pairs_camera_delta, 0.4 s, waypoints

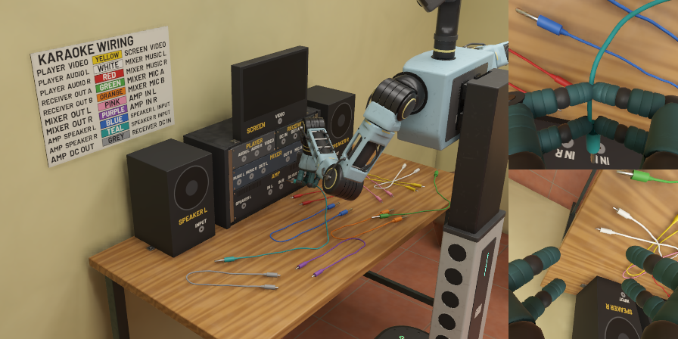R 685 -187 2387, -29 84 45, -19 41 -89, 58, tips 19 -37 119, 19 37 119, -19 37 119, -19 -36 120. L 187 64 2082, -2 91 42, -44 37 -82, 0, tips 19 5 108, 19 -6 107, -19 -8 108, -19 8 108. Base. Camera 1015, -1 -91 -41

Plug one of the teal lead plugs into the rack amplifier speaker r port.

R: position x=+0 y=+0 z=+0 grip=-1 thumb thumb_x=+0 thumb_y=+0 thumb_z=+0 index index_x=+0 index_y=+0 index_z=+0 middle middle_x=+0 middle_y=+0 middle_z=+0 ring ring_x=+0 ring_y=+0 ring_z=+0 | L: position x=+81 y=-29 z=+92 rotation rx=+1.3 ry=+11.6 rz=+6.3 grip=+1 thumb thumb_x=+0 thumb_y=-9 thumb_z=-7 index index_x=+0 index_y=+13 index_z=-11 middle middle_x=+0 middle_y=+13 middle_z=-10 ring ring_x=+0 ring_y=-13 ring_z=-10 | base forward=+0 left=+0 turn_left=+0.0
